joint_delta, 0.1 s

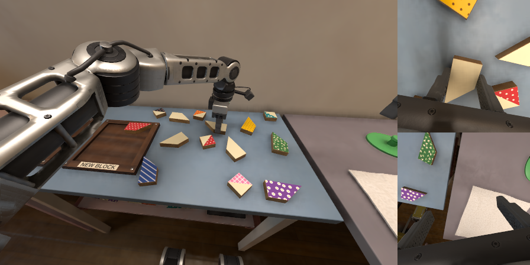R joints 125 68 -96 95 106 -115 4, 390 -380 223, 0 0 -100, 44 -90 0, 110. L joints 100 -5 -111 51 112 -80 -49, 534 -32 25, 0 0 -100, -98 18 0, 45. Torso joints 329. Base. Head 6 42. Camera 123 8 358, 73 7 -67, 10 -100 0

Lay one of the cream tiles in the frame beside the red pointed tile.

L515510510510502486501490 B500500500
